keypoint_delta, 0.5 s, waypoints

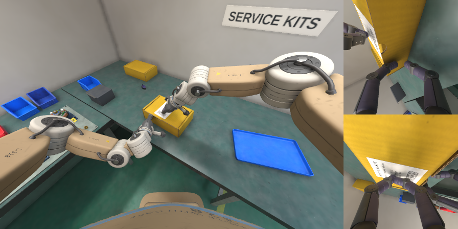R -40 444 432, -40 80 45, -52 20 -83, 0, tips 0 -18 149, 0 -9 139. L -116 486 386, -3 52 85, -20 83 -51, 13, tips 0 16 146, 0 -14 146. Base. Head 0 48. Camera 1332, 0 75 67, 100 0 0

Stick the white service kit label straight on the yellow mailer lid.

R490504481500502495500502495t500514495i500508504 L502501504497518489505487510t500500500i500482504 B500500500
